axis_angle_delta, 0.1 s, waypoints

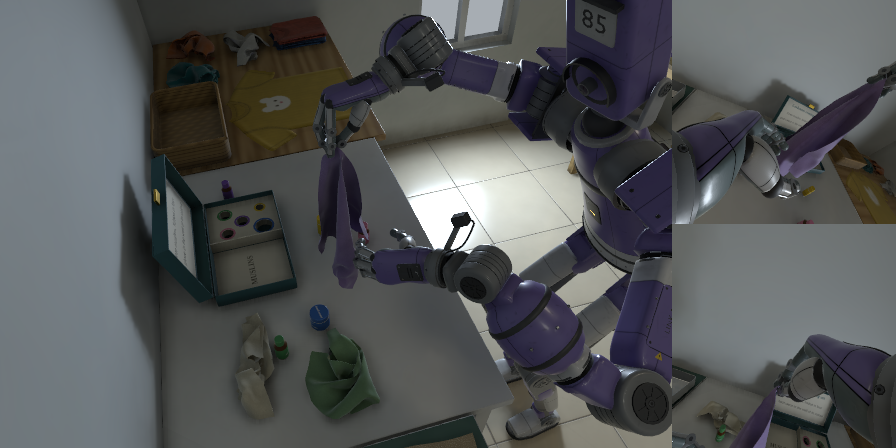R 599 -42 442, 39 22 -89, 92 -11 38, 0, tips 12 45 124, 22 50 125, 2 48 125, -12 47 122. L 541 37 277, 0 -92 -40, -99 -6 14, 47, tips 15 -16 125, 21 -78 125, 4 -78 125, -12 -78 122. Base. Camera 745 625 971, -14 -68 -72, -97 26 -5

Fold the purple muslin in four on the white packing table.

right position: 0.0 0.0 0.1; rotation: 0.42 -0.26 0.87 0.2; thumb: 0.7 3.5 -2.0; index: -0.3 -2.4 -1.2; middle: 0.3 -0.9 -0.5; ring: 0.0 0.0 0.0
left rotation: -0.54 -0.58 0.61 0.2; gripper: 4.8; thumb: 0.0 0.0 0.0; index: 0.0 -0.1 0.0; middle: 0.0 0.0 -0.1; ring: 0.0 0.1 0.0
base: 0.0 0.0 0.0
